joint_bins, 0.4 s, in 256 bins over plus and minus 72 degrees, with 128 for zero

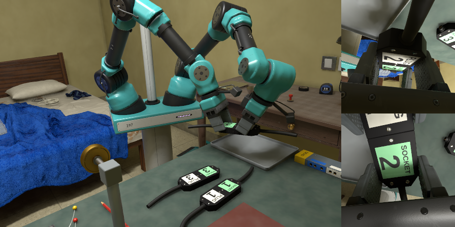R joints -31 48 105 -44 19 28, 638 100 922, 30 26 -92, 65 -76 0, 55. L joints -8 54 67 1 79 -128, 698 152 930, -34 -30 -89, 65 -76 0, 55. Camera 1414 -294 1283, -91 25 -34, 29 96 -7

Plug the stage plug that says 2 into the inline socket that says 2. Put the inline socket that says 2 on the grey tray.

128 128 128 128 128 129 120 128 128 128 128 128 129 121
